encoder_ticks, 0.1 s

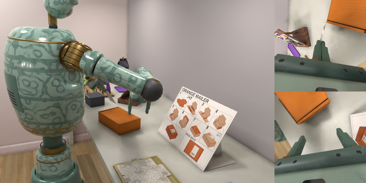R joints 62 50 -74 113 101 -95 20, 408 -189 952, 1 18 -98, 93 -36 -5, 90. L joints 50 48 -77 136 47 -103 20, 415 161 985, 66 -6 -75, -75 5 -66, 0. Torso joints 405. Base. Camera -408 -1145 1456, 61 73 -30, 77 -64 3
2750,2615,1206,3330,3197,962,2273,90,2621,2598,1171,3592,2587,873,2277,0,405,0,0,2048

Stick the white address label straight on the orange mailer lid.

2751,2616,1206,3331,3199,962,2273,90,2621,2468,1158,3558,2625,729,2366,0,404,0,0,2048
